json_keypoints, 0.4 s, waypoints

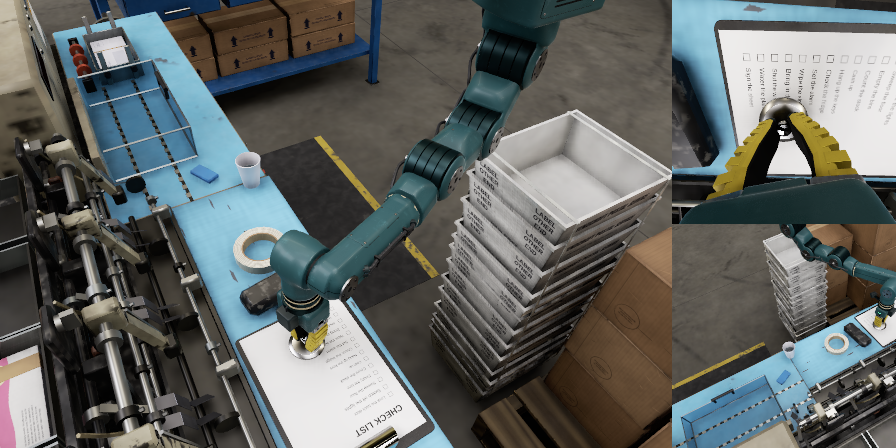R 536 182 22, 0 0 -100, -32 95 0, 12. Camera 707 624 827, -32 -61 -73, -88 47 0
{"arm": {"points": [536.8, 181.9, 142.5, 541.5, 166.4, 22.5, 531.1, 197.1, 22.5]}}

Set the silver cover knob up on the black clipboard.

{"arm": {"points": [536.6, 181.1, 139.5, 545.9, 151.4, 19.5, 525.9, 210.3, 19.5]}}
